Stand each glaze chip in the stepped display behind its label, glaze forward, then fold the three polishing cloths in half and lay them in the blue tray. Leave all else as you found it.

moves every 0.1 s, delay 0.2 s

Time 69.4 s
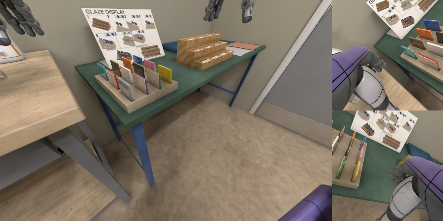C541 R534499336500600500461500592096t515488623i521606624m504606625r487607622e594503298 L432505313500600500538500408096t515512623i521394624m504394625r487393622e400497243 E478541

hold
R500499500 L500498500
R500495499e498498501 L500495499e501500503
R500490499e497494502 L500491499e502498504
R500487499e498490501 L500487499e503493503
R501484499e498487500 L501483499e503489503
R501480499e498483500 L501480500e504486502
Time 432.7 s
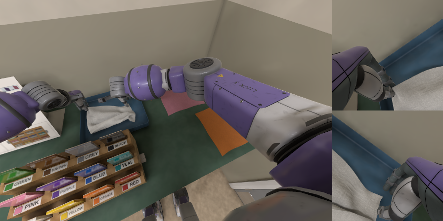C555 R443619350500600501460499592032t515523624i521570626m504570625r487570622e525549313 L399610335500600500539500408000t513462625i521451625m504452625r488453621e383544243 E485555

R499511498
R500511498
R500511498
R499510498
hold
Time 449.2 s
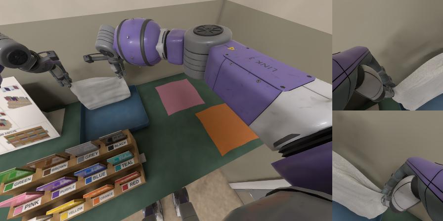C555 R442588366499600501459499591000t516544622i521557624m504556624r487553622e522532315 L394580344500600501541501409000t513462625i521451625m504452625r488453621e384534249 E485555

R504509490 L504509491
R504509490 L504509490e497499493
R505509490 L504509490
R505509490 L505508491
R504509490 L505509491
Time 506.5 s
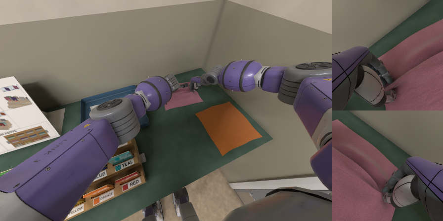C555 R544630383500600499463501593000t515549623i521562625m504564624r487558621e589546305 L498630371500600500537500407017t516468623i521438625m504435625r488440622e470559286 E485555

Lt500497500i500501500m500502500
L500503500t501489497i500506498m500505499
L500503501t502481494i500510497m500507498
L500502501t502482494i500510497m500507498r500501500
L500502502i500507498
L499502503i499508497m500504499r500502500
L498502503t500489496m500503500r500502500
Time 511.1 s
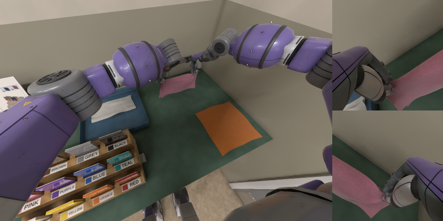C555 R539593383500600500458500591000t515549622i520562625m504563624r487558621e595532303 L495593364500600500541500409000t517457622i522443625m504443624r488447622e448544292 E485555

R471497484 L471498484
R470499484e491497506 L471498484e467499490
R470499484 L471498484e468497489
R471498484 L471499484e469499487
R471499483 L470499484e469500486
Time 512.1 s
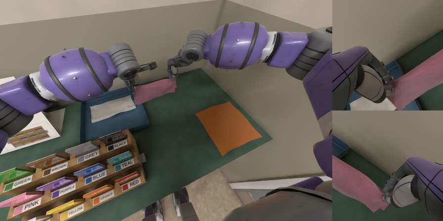C555 R507590365500600500458500591000t515549622i520562625m504563624r487558621e586530310 L463590347500600501541501409000t517457622i522443625m504443624r488447622e412544280 E485555

R472500482 L471500482
R472501480 L472501481e475496477
R472502480 L472502480e476495476
R472502480 L472502480e478497474
R473502480 L473502481e480497473
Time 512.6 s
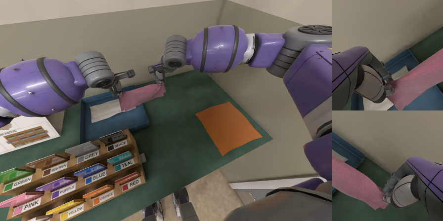C555 R491590355500600500458500591000t515549622i520562625m504563624r487558621e576532314 L447590336500600500541500409000t517457622i522443625m504443624r488447622e398543268 E485555

R473502480 L473502480e480496471
R474503481 L473503480
R473502480 L472503480
R473502480 L473502481
R473504480 L474503480
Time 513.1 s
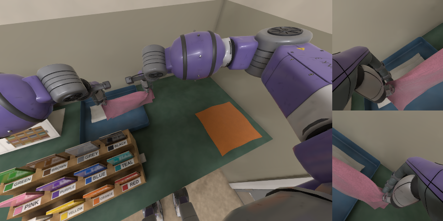C555 R476591344500600500458500591000t515549622i520562625m504563624r487558621e564533318 L432591325500600500541500409000t517457622i522443625m504443624r488447622e387542252 E485555

R475505481 L476504481
R478506482 L478506483
R482508484 L481508484
R486508487 L485508486
R488507489 L488508488
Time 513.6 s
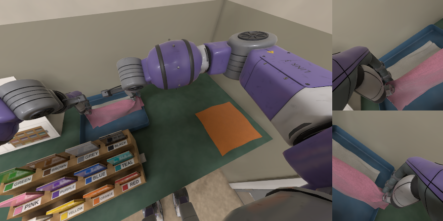C555 R462594333500600499458500591000t515549622i520562625m504563624r487558621e549536319 L418594315500600500541500409000t517457622i522443625m504443624r488447622e380539235 E485555

R491505491 L491506492
R493504493 L493504494
R496502497 L496502496
hold
hold
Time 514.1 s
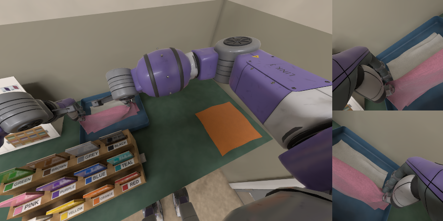C555 R457597328500600499458500591000t515549622i520562625m504563624r487558621e542539319 L413597310500600500541500409000t517457622i522443625m504443624r488447622e378538227 E485555

hold
hold
hold
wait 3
R501504497 L500504500500502500500
R503507494501501500500 L501508499500504500500
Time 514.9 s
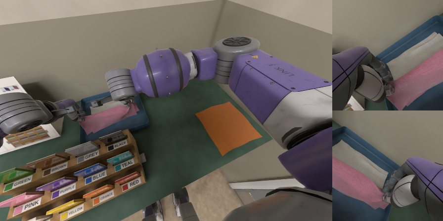C555 R457597328500600499458500591000t515549622i520562625m504563624r487558621e542539318 L413597310500600500541500409000t517457622i522443625m504443624r488447622e378538226 E485555

R503509493 L500510499500504500500
R503509492 L500511499500504500500
R503509493 L500511501
R502509496500501500500 L499509503
R500510500 L498509504500499500500e501501505
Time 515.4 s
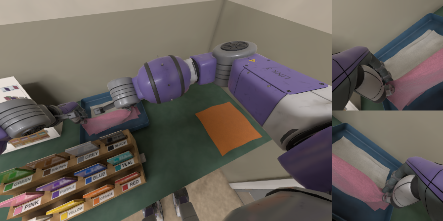C555 R458601325500600500459499591000t515549622i520562625m504563624r487558621e542541318 L413602310500600500535500406000t517457622i522443625m504443624r488447622e378539225 E485555

R498510505 L498509504e501501506
R497509507 L499509504500499500500
R496508508 L498509505500498500500
R496508508 L497508506
R497509507 L497507506500499500500
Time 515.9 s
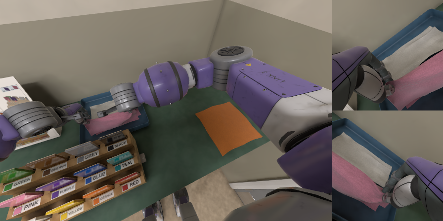C555 R458606326500600500459500591000t515549622i520562625m504563624r487558621e542544317 L412607312500600500537500407000t517457622i522443625m504443624r488447622e378540228 E485555

R497508508 L498507506
R496508508 L497507507
R496507508 L496507507500499500500
R497507508 L497506507
R497507509 L497506507501499500500
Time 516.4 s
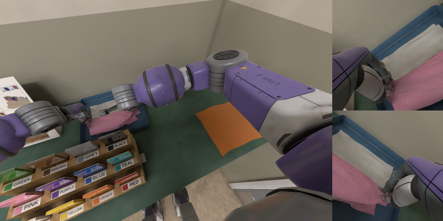C555 R455611330500600500459500591000t515549622i520562625m504563624r487558621e540546317 L410611315500600500538500408000t517457622i522443625m504443624r488447622e379543231 E485555

R496507509 L496507507
R496507509 L497507507500499500500
R496507508 L497506507
R496507508 L497506507
R497507509 L497506508500499501500
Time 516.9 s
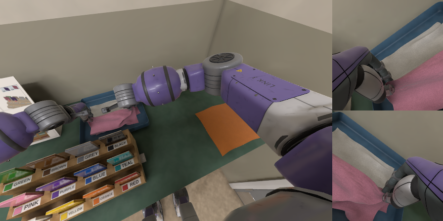C555 R453614335500600500459500591000t515549622i520562625m504563624r487558621e538547316 L409614319500600500540500408000t517457622i522443625m504443624r488447622e381545233 E485555

R497506509 L497506508
R496506509 L497506507
R495506509 L496506507
R496506509 L497506507
R496506509 L497506507
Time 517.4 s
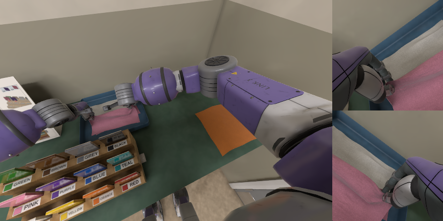C555 R451618340500600500459500591000t515549622i520562625m504563624r487558621e535549315 L407618323499600500541500409000t517457622i522443625m504443624r488447622e382547237 E485555

R496506509 L496506508
R496506509 L497506508
R496506509 L497506507
R496506509 L496506507
R496505509 L497505507e502499506
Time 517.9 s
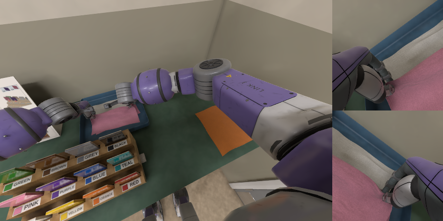C555 R449621345500600500459500591000t515549622i520562625m504563624r487558621e532550314 L405621327499600500541500409000t517457622i522443625m504443624r488447622e383549240 E485555

R498503505 L498503505
hold
hold
R500500500
Rt503521489 Lm500505498
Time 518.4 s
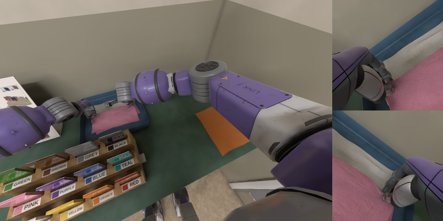C555 R448623348500600500459500591000t515549622i520562625m504563624r487558621e529551313 L404623330499600500541500409000t517457622i522443625m504443624r488447622e384549242 E485555

R499500501t502511494i500488496m500498499r500503501 L499500501t499493497i499506498m500501499r500496500
R499500502t501492500i500499499m500502500r500508501 L499500502t498507501i499496500m500493500r500489500
R499500503t500478502i500506500m500505501r500510500 L499500502t498517503i499489501m500488501
R499500503t500476502i500508500m500506501r500509500 L499500503t498519503i500487501m500488501r500488500
R498500503 L499500503i500491501m500493501r500492500
Rt500493500m500502500 L499500503t500505500i500497500m500498500
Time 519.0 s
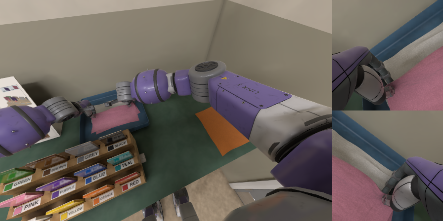C555 R447623349500600500459500591007t515542623i521562625m504565624r487565622e529551313 L403623330499600500541500409009t516463623i521440625m504437625r488439622e385549243 E485555

R499500502 L499500502
R499500503 L499500502
hold
hold
hold
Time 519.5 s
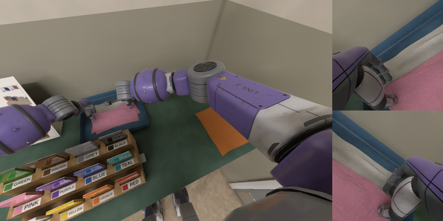C555 R447623350500600500459500591030t515524624i521569625m504569625r487569622e528551313 L403623332499600500541500409029t515475624i521431626m504431625r488431622e385549244 E485555

R500495500 L500494500
R500489500 L500488500500500499500
R500485500500500499500 L500485500
R500485499 L500485500
R500484499 L500484499
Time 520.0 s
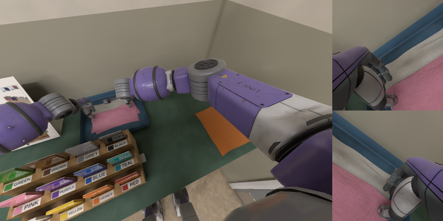C555 R447620350500600500459500591030t515524624i521569625m504569625r487569622e528550313 L403620332500600500541500409029t515475624i521431626m504431625r488431622e384548243 E485555

R501484499 L501484498
R503485498 L502485496
R504485496 L502486493
R504487496 L502489492
R504491496 L502491493
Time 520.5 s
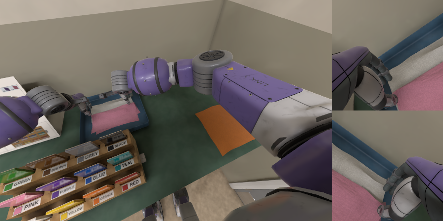C555 R448612350500600501459500591030t515524624i521569625m504569625r487569622e530545315 L403611331500600500541500409029t515475624i521431626m504431625r488431622e383545241 E485555

R503495498
hold
hold
L500500500
R500501499 L500500499t500499500i500501500r500502500
R502504495 L500504496500499500500t500494499i500503499m500501499
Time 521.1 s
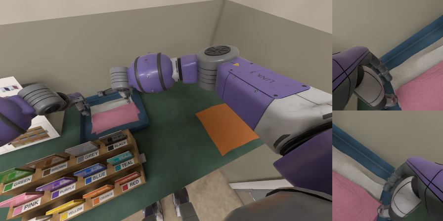C555 R449608348501600500459500591030t515524624i521569625m504569625r487569622e533543316 L404608328500600500541500409029t515475624i521431626m504431625r488431622e382543239 E485555

R504508490 L499510493500498499500t500499500i500501500m500502500r500501500
R506513485500500501500 L499514489499497499500t500496500i500502500m500501500
R508517481 L499518486499496500500t500494499i500504500m500502500
R509520480 L499521484499495500500t500502500i501500500m500501500e500503496
R508521481 L499522485499495499500i500498500
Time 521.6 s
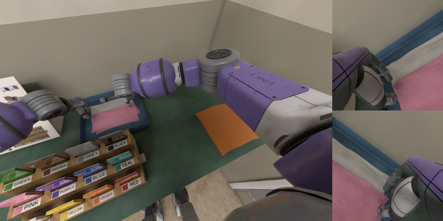C555 R451613343500600500459499591030t515524624i521569625m504569625r487569622e534545316 L404613325501600499544499410024t515471624i521433625m504432625r488432622e381544237 E485555

R507521484 L499520488499496499500t500505501
R505519486 L499518489499496500500i500499500
R504516490 L500514492499497500500
R503512493 L500511494500498500500
R502507496 L500506497
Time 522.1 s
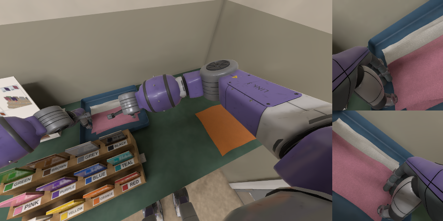C555 R455624334500600501459499591030t515524624i521569625m504569625r487569622e537552315 L403624317502600498551497414026t515474624i521433625m504433625r488432622e381547235 E485555

hold
hold
hold
R499502502 L502503500
R498505503 L503505500501500501500
R498505502 L502505500
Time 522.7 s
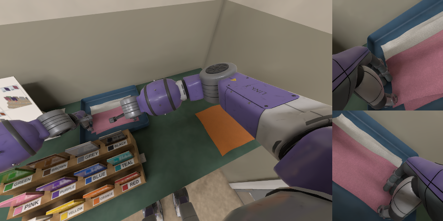C555 R455626333500600500459499591030t515524624i521569625m504569625r487569622e538554314 L403626316502600498553497415026t515474625i521433625m504433625r488432622e382549234 E485555

R500503501 L501503500
R500502500 L500502500
R500501500
R500500500
hold
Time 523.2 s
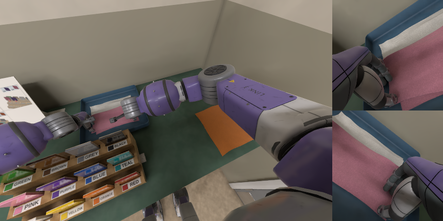C555 R455628334500600500459500591030t515524624i521569625m504569625r487569622e537554314 L404628316501600499553498415026t515474625i521433625m504433625r488432622e382550235 E485555

hold
R500501500 L500501500
R500503500 L500503500
R500504500 L500504500
R500504500 L500504500
R500505500i500501500r500498500 L500505500
Rt500505499i500499500m500499500r500495500
R500504499t501509498i500497500m500498500 L500505499
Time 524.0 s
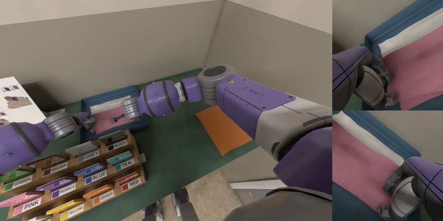C555 R455629334500600501459499591029t515524624i521569625m504569625r487569622e537555314 L404629317501600499553499415026t515474625i521433625m504433625r488432622e382550235 E485555

Rt501512497i500495499
Rt501509498i500495499m500498500
Rt499493502i500503501m500502501r500505500 Li500498501
L500504499t500499500
Ri500506502m499504502
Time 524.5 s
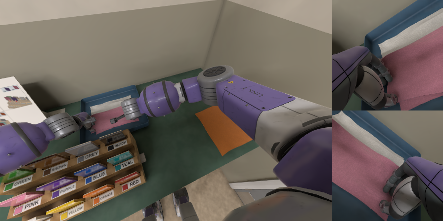C555 R455629334499600501459499591015t516535621i521565624m504566624r487565622e536555314 L404629317501600499553499415026t515474625i521434625m504433625r488432622e382551235 E485555

Rt500494501i501506502 Li500498501
Ri501506502m499504502
Rt500495501i501506502m500504502 Li500497501
Ri501506501m500504502
Ri501506501 Le500497504
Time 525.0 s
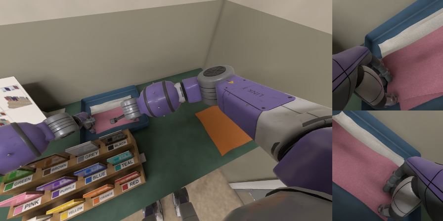C555 R454629334499600501459499591026t515526624i521567625m504568625r487570622e536555314 L404629317501600500553499415025t515473625i521434625m504433625r488432622e382551235 E485555

Rm500504501 Lt500500499e499492507
Ri501506501 Le499490509
Le500489509
Rm500504501 Li500496500e500490508
Lt500500501
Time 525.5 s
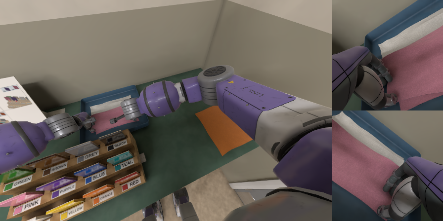C555 R454629334499600501459499591029t515524625i521568626m504569625r487570622e536555314 L404629317501600500552499415025t515473624i521434625m504433625r488432622e382547237 E485555

Rt501500500
Rm499503501 Li500498501r500502500
Ri500505500 Lt500496499i500503500m500502500r500506500
Rm499502501 Lt501494499i500504500m500503500r500506500
Rt500497500i500507500m499505501r500502500 Lt500496499r500505500
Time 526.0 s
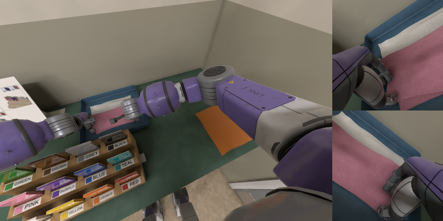C555 R454629334499600501459499591031t515524625i521569626m504570625r487570622e536555314 L404629317501600500552499415025t515473624i521433625m504433625r488433622e382545239 E485555

R501504500 Lt500499500r500503500
L500505499500500500500r500502500
R502504499t500496500m500505502 Lt500501500r500502500
Rt500498500 L500504498t500501500
Rt500501500i500501501
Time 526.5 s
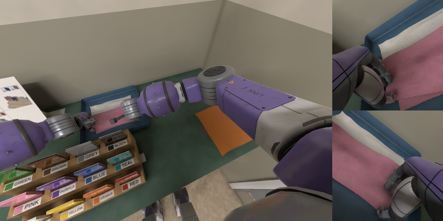C555 R455629333499600501459499591036t515522624i521574625m503572625r487572622e537555314 L404629317501600500552500415018t515469624i521437625m504436625r488440622e382545239 E485555

R501504500500501500500 Lt500502500
Ri500500501 L500505499
Ri500499500m500502501 Li500499500
Lt500501501
Ri501498499 L500505498499500500500
